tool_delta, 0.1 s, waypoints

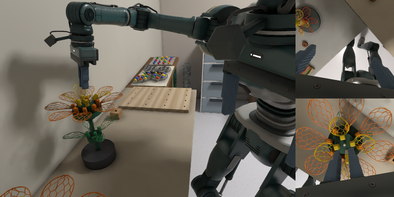R -227 223 563, -17 98 -10, -56 -1 83, 15. L 141 173 220, 0 100 0, -29 0 96, 110. Base. Camera 518, -4 46 89, 100 9 0

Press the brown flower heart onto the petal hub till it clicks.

R506442472500500500540 L500500500500500499500 B500500500
